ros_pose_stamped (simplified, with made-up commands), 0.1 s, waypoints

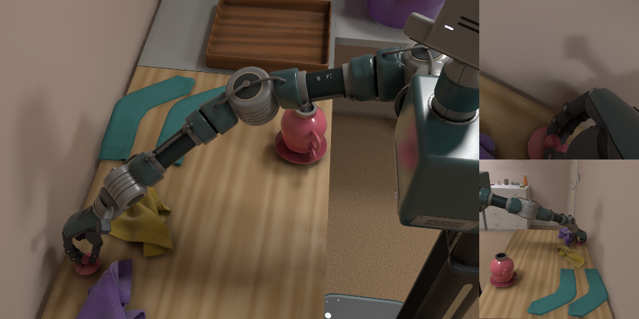R 735 96 33, -1 29 -96, 100 3 0, 12, tips 16 31 124, 24 58 125, 6 56 125, -10 43 56, -22 42 51. Base. Camera 314 675 1135, 8 -63 -77, -99 -13 0
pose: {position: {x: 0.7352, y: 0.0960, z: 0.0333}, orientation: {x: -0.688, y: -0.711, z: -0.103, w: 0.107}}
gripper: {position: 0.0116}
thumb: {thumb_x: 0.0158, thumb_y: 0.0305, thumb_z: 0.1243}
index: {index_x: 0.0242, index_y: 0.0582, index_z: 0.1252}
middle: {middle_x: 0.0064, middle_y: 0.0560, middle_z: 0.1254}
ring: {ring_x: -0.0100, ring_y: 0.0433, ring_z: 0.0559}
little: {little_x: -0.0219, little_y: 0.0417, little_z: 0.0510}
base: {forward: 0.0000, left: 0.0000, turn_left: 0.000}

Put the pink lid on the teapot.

pose: {position: {x: 0.7352, y: 0.0960, z: 0.0433}, orientation: {x: -0.687, y: -0.711, z: -0.103, w: 0.106}}
gripper: {position: 0.0000}
thumb: {thumb_x: 0.0164, thumb_y: 0.0424, thumb_z: 0.1211}
index: {index_x: 0.0229, index_y: 0.0524, index_z: 0.1239}
middle: {middle_x: 0.0060, middle_y: 0.0505, middle_z: 0.1231}
ring: {ring_x: -0.0098, ring_y: 0.0437, ring_z: 0.0553}
little: {little_x: -0.0216, little_y: 0.0417, little_z: 0.0510}
base: {forward: 0.0000, left: -0.0006, turn_left: 0.000}
